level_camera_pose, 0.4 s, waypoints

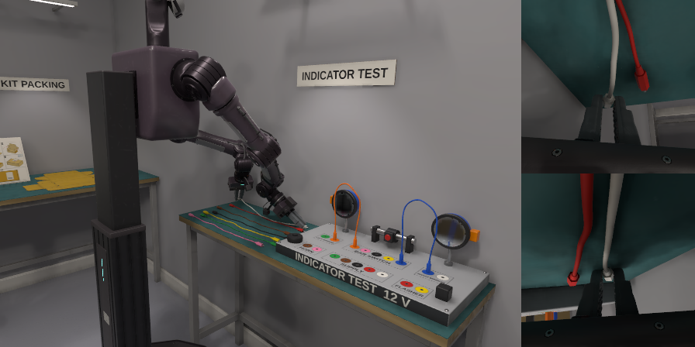R 173 500 1393, 70 63 -33, 46 -5 88, 12. L -100 474 1690, -13 86 49, -95 4 -32, 12. Base. Camera 1316, 0 21 98, 100 -1 0
R543625598570563467546495588012 L475618673487586549405504468012 B500500500

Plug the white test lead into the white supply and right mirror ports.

R543618595569572493550460577000 L479612665504592540422528444000
